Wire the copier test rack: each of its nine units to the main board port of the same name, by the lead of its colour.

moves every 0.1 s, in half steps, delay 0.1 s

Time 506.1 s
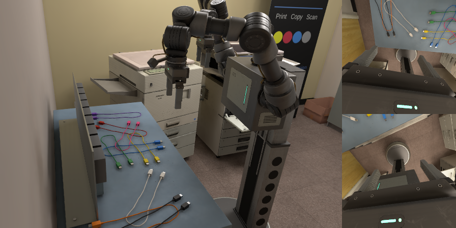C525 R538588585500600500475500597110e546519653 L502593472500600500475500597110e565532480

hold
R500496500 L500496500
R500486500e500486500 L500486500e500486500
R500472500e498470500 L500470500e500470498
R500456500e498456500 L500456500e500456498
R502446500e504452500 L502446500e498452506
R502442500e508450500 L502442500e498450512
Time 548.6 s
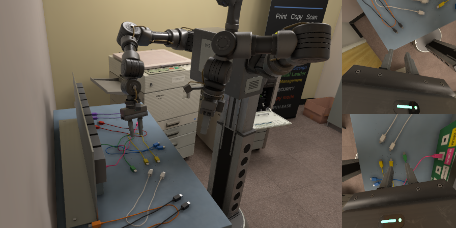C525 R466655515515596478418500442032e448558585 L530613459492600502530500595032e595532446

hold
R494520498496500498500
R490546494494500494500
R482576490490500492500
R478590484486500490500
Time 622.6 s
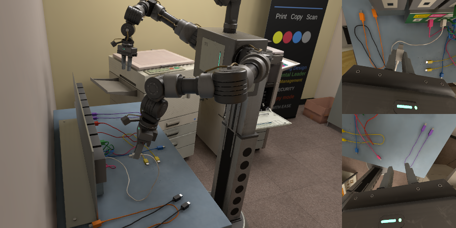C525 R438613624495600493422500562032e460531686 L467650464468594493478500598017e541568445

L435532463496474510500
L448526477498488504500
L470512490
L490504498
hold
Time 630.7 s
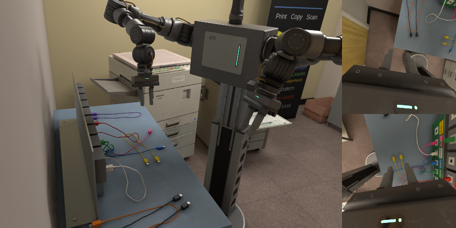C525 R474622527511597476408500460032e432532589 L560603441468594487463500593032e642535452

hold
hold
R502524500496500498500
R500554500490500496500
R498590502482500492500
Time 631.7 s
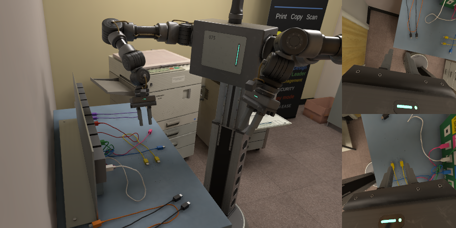C525 R475653527520588457409501460032e425566600 L559603441468594487463500593032e642535452

R500626500484500494500e510612530
R500614500490500496500
R500590498
R502566500
R500532498
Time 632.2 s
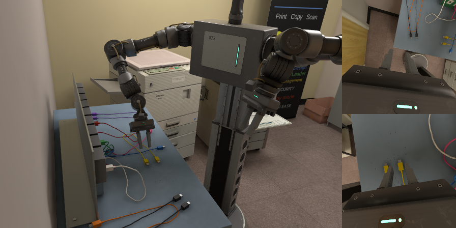C525 R475681527522583449408500460032e428587603 L559603441468594487463501593032e642535452

hold
hold
R500500500
R500500500
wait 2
R502516494
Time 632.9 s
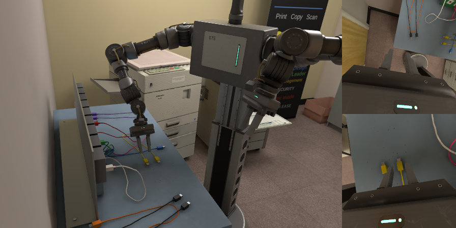C525 R475684527522583449408500460032e429588603 L559603441468594487463500593032e642535452

R504534490
R506544488
R504544490e514526484
R502538494e514524486
R502532500e510520492
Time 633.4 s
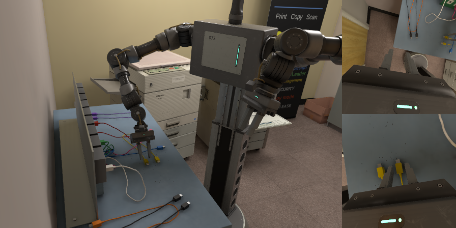C525 R476694524522583449408500460032e432595599 L559603441468594487463500593032e642535452

R500518502e506512498
Re502506500
R500500500
hold
R500500500500502500468
R500500500
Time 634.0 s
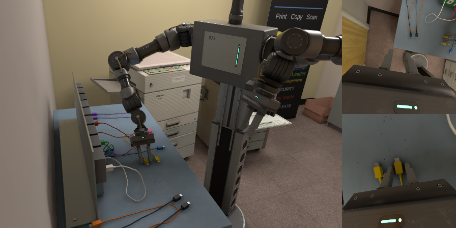C525 R476696524522583449408500460032e433597599 L559603441468594487463500593032e642535452

hold
hold
hold
hold
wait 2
R500474502
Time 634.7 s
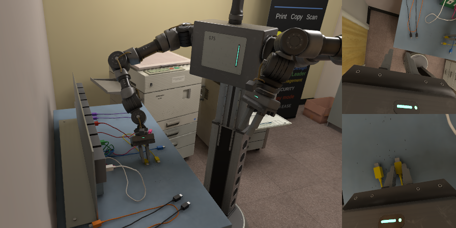C525 R476696524522583449408500461017e433597599 L559603441468594487463500593032e642535452

R498448504
R494420502502504500500e476442508
R492406498508512502500e476428496
R488394482518526506500e485414458
R484396470526540508500e499404422
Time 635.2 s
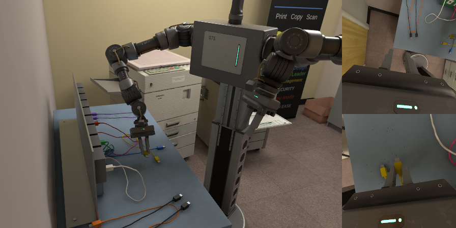C525 R475680525518585450406500466017e428583599 L559603441468594487463501593032e642535452

R477400456534550505500
R475410450538556505500
R473420446536562501500
R473436446532566499500
R473460446522568498500
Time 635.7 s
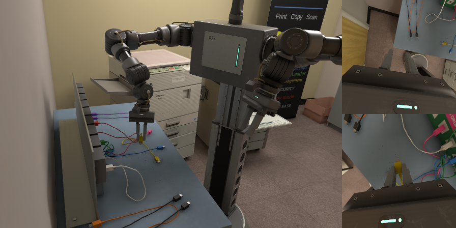C525 R470659515499595469400501505017e433564577 L559603441468594487463500593032e642535452

R473484442510570500500e545486431
R471514442496570504500e541516445
R473538442486568510500e537534453
R475564446478562516500e543572457
R475578444474560524500e548618469
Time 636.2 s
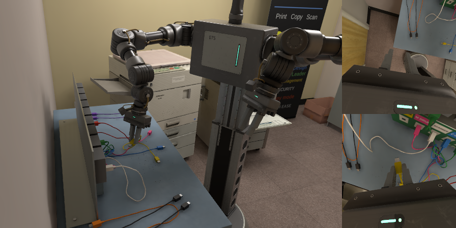C525 R463657501484597480420500560017e444563561 L559603441468594487463501593032e642535452

R471588444474558528500e562652477
R463590451478554530500e578644477
R449582455484542526500e574614483
R441568459490528518500e560578489
R443550469496514510500e536550497
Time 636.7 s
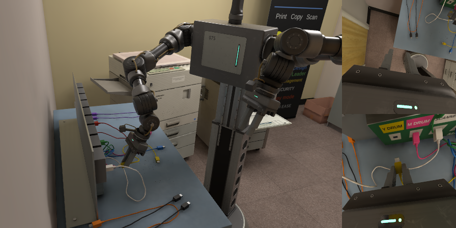C525 R453679486452585479459500591017e463596553 L559603441468594487463500593032e642535452

R454532479e520530502
R472514490498500502500
hold
R498500500
hold
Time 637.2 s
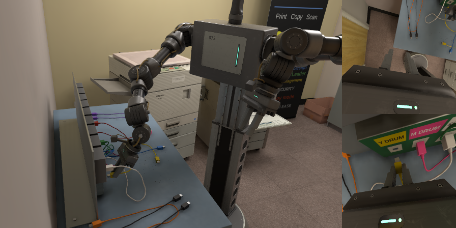C525 R445685483449584479462500593017e466600553 L559603441468594487463501593032e642535452

hold
hold
hold
R482498494
R466496489
